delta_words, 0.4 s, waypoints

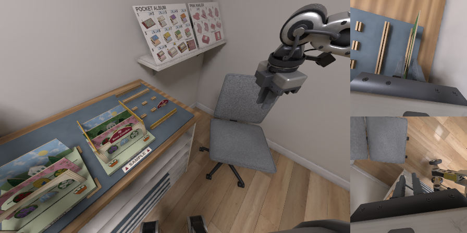R 295 248 305, 16 99 1, 9 0 -100, 18. L -754 347 163, -29 91 -31, -73 0 69, 18. Base. Head -6 46. Camera 1299, 0 72 70, 100 0 0

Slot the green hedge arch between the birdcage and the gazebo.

R right 0 L down 1 tipaway 0 close 18 B500500500
